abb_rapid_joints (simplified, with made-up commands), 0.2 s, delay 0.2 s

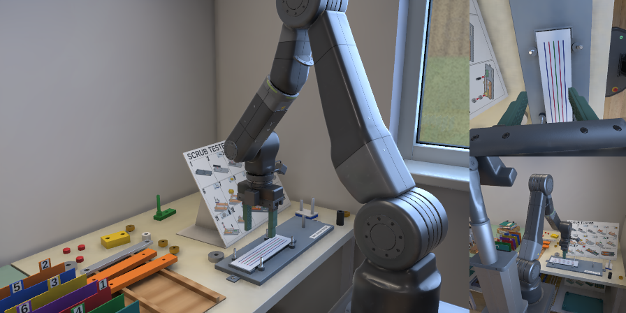R joints 10 34 106 0 40 -99, 438 -134 74, 0 0 -100, -100 2 0, 64. Torso joints 442. Base. Camera -115 690 508, 59 -77 -24, -80 -61 -1
MoveAbsJ [10.2,34.4,105.6,0.0,40.0,-99.2], v10, fine, tool0;
g_MoveTo 64.2;
Set_torso [442.1];
Set_base [0.0,0.0,0.0];

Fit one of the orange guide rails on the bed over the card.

MoveAbsJ [-2.4,34.5,100.4,-0.3,45.2,-85.6], v300, fine, tool0;
g_MoveTo 43.2;
Set_base [0.1,0.1,0.0];
